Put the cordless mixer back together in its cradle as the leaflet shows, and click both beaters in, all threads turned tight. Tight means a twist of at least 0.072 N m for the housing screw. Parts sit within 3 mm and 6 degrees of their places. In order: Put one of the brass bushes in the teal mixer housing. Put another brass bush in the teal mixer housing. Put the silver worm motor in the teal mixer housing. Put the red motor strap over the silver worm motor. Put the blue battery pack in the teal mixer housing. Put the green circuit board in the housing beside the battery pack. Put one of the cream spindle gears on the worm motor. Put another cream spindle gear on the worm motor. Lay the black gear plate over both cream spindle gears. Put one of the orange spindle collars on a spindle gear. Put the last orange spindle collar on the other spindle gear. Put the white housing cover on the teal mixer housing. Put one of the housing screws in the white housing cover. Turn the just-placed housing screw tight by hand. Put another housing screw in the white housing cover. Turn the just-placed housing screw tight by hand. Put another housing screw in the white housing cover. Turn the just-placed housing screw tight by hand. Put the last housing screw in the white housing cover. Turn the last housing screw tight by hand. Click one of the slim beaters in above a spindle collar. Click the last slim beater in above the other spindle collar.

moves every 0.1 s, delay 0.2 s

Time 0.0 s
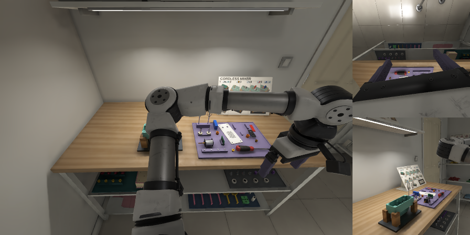C537 R578595309500600500403500475110e491550330

hold
B501498500
B505494500
B510487500
B515480500
B520474500
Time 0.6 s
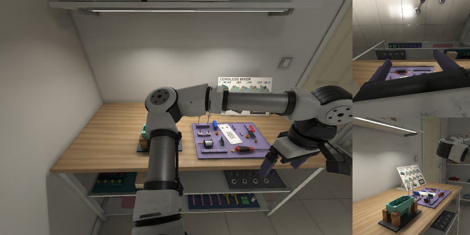C537 R578595309500600500403500475110e491550330

B524469500
B527465501
B529462501
B531459500
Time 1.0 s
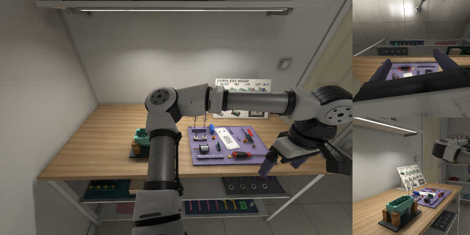C537 R578595309500600500403500475110e490550328

B532458500
B532458500
B531459501
B530461501
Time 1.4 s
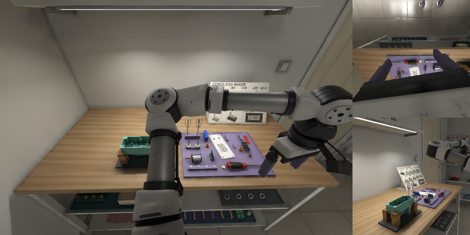C537 R578595309500600500403499475110e491550330

B527464500
B524469500
B520474500
B516479500
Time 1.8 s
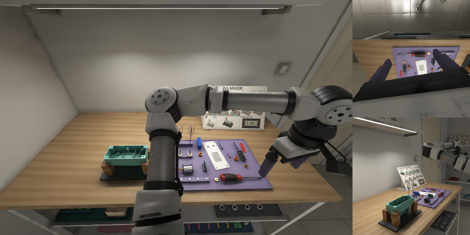C537 R578595309500600499403499475110e490550328

B511485500
B507491500
hold
hold
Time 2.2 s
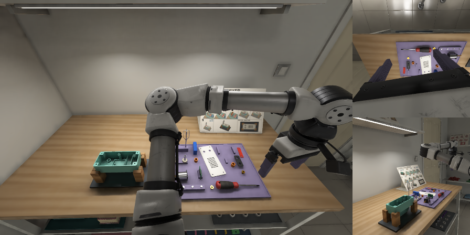C537 R578595309499600499403499475110e491550329

hold
hold
hold
R501503508500496500460
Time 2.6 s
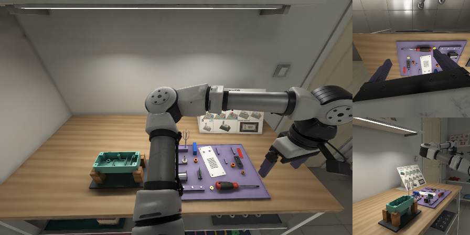C537 R578595309500600500403500475110e491550330

R502508516500490500460
R503523525500481500460
R504538530500473500500
R504544532500468499460
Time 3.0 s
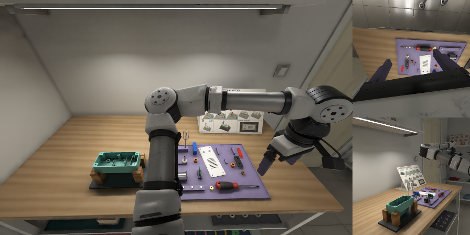C537 R578600315499600500408499461108e491551331

R503542530500466499460
R503540528501466499460
R503540527501466500463
R504541528501465500500
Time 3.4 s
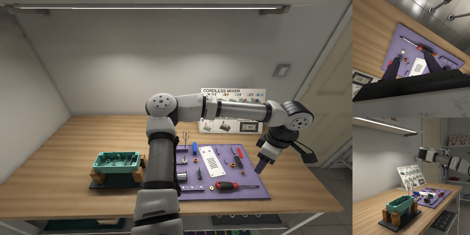C537 R579615326500600499432499427057e490555332

R504542529500465499500
R503544528500468499500
R503545525501472500500
R502537518501480500500
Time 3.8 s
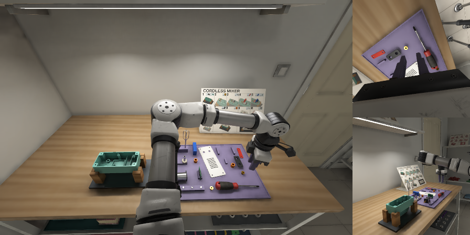C537 R581633338500600500476500403027e491562334

R502526510501488499500
R500513504
R500504500500499500500
hold
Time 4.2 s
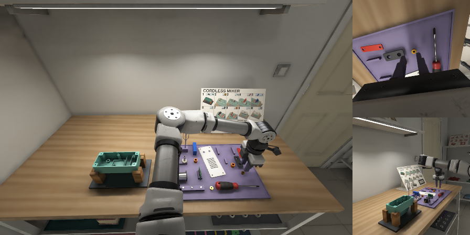C537 R582647344500600500502500400027e494569335

hold
hold
hold
R498506496
R496512493500499500500
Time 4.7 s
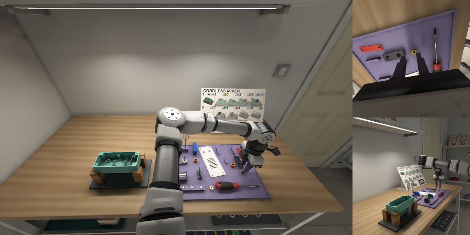C537 R582648344500600500502500400027e494570335

R497515495
R499513498
R500511499
R500508500
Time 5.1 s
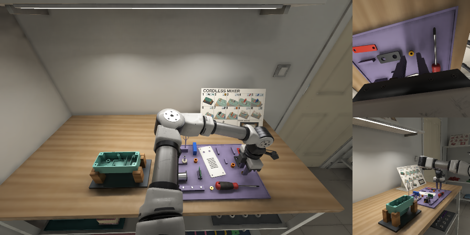C537 R580652342500600500503500400027e493571335

R500505500
hold
R500500500
hold
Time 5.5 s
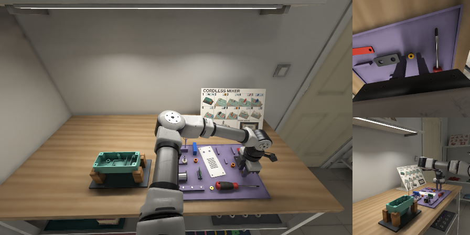C537 R580655342500600500503500400027e494573335

R500499500500500500473
hold
R500500500
hold
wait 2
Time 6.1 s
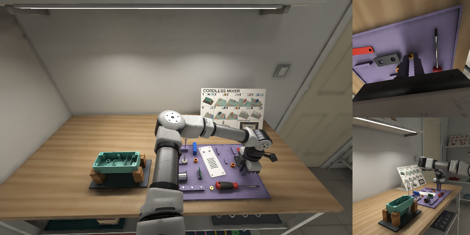C537 R580655342500600500503500400013e494573335

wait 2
R494491500500499500500
R486483501500497500500
R468478502500492500500
R451479501499488500500
R440480502500484499500
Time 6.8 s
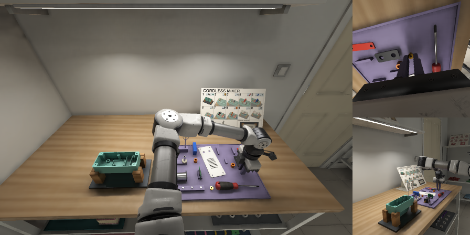C537 R576651342500600500506500400013e487569335

R436483502500482499500
R435485502500480499500
R434486503500478499500
R434486503500477499500
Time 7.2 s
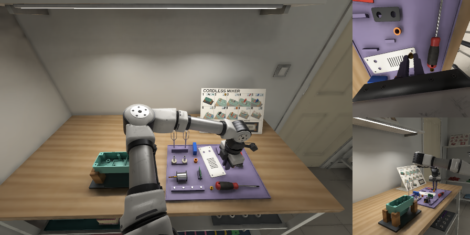C537 R555643343501600501526500403013e467563329

R434486502500476499500
R434487502501475499500e447491455
R434486502501475499500
R433486502501475499500
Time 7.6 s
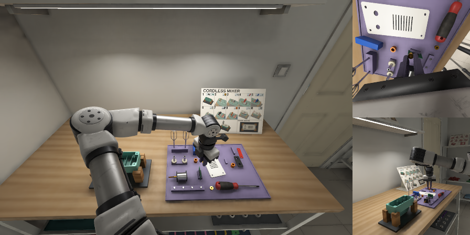C537 R527637344503600502556500417013e442557314

R434486502501474499500
R434487502501474499500
R434487503501474500500
R434486503501474500500e476504452
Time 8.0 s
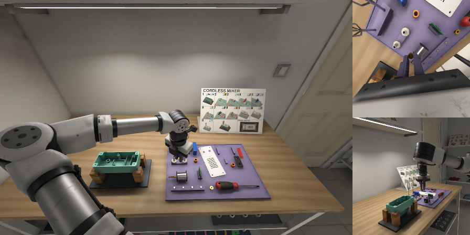C537 R499631344504600505583500444013e423553292

R434485502502475500500e478512454
R433486502502476500500e484507457
R433487502502477501500
R434487502501477501500
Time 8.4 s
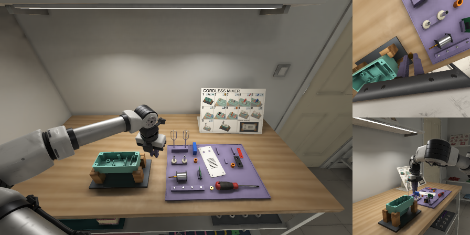C537 R468624345502600509599500483013e412555267

R434487502501478500500
R433490502502480500500
R435495502502482501500
R445503502501486501500
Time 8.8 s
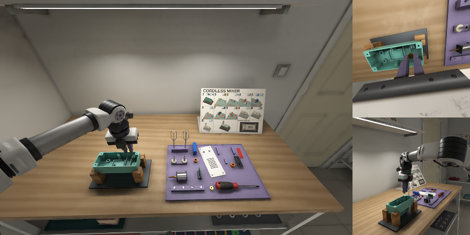C537 R443620346499599511599500512013e410554256

R457510502500490501500
R475514501500494501500
R490512501500497501500
R498507500
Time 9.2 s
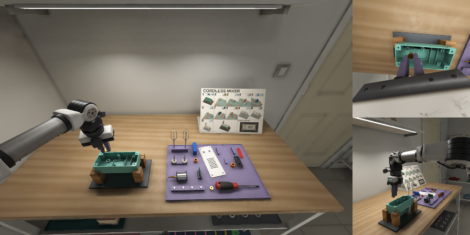C537 R418621347496599512594500534013e409556251

R500502501501499500500
R500501500
R500500500500500500500
R501501500
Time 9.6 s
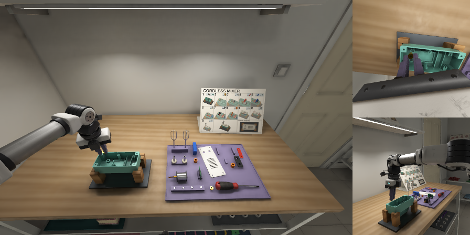C537 R417624347495599512593500537013e408557251

R503508498
R504515496
R502520497499499499500
R500520499
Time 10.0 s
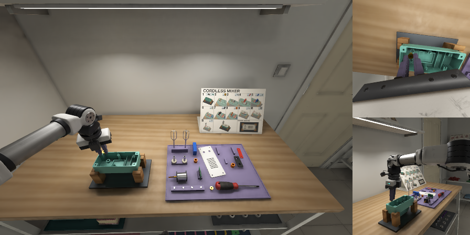C537 R417625347495599512593500536013e408557251

R500517500
R500513500
R500507500
hold
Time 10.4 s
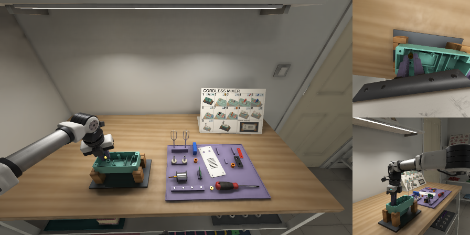C537 R418633346496599511593500537013e408561251

hold
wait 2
R500502500
R501503500
R501503500
